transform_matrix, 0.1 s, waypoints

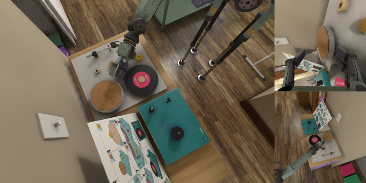R 931 -243 81, 92 24 -33, -32 -8 -95, 90. Base. Camera 1047 31 683, -19 -22 -96, -67 75 -4
matrix: 0.251 -0.315 0.915 0.931 -0.968 -0.083 0.237 -0.243 0.001 -0.945 -0.326 0.081; gripper: 0.090
base: 0.000 0.000 0.000

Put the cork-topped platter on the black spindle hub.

matrix: 0.255 -0.317 0.914 0.933 -0.967 -0.086 0.240 -0.244 0.003 -0.945 -0.328 0.076
